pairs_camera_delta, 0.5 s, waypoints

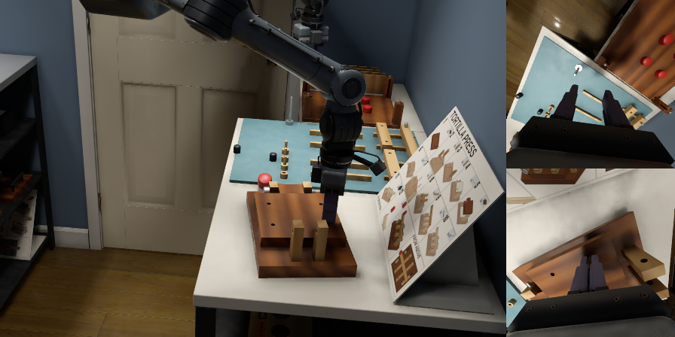R 163 98 1334, -5 89 44, -18 43 -89, 7. L 166 -314 1898, -6 89 45, 94 -11 33, 46. Base. Camera 759, 5 -89 -45

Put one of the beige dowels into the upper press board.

R: position x=-4 y=+11 z=+7 rotation rx=+0.2 ry=-0.1 rz=-0.2 grip=-7 | L: position x=+0 y=+0 z=-1 | base forward=+0 left=+0 turn_left=+0.0
